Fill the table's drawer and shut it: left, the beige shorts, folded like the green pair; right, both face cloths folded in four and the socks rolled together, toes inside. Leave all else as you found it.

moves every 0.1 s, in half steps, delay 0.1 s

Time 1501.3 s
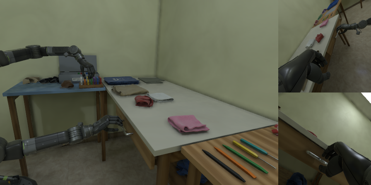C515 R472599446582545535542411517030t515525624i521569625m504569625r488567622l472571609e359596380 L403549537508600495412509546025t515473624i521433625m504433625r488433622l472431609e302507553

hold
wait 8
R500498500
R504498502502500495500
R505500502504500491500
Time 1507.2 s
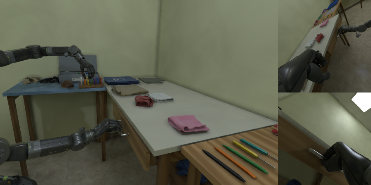C515 R473601447586534537531406514000t516543623i521552626m505547623r487549621l473558609e366593376 L403549537508600495412509546025t515473624i521433625m504433625r488433622l472431609e302507553

R488498492
R488498492
R490498493
R490498493
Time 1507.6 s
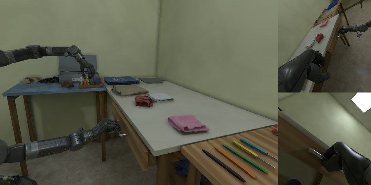C515 R471601446586534537531406514000t516543623i521552626m505547623r487549621l473558609e364594375 L403549537508600495412509546025t515473624i521433625m504433625r488433622l472431609e302507553

R488498492
R488498492
R490498493
hold
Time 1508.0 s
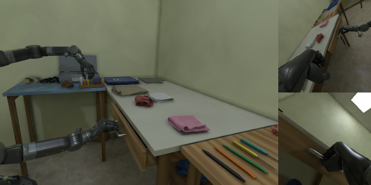C515 R469601445586534538531406514000t516543623i521552626m505547623r487549621l473558609e362595374 L403549537508600495412509546025t515473624i521433625m504433625r488433622l472431609e302507553

Rt502526488l502497499
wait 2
R495498496t503528485r501497499l500499500
R492498494
R486498492
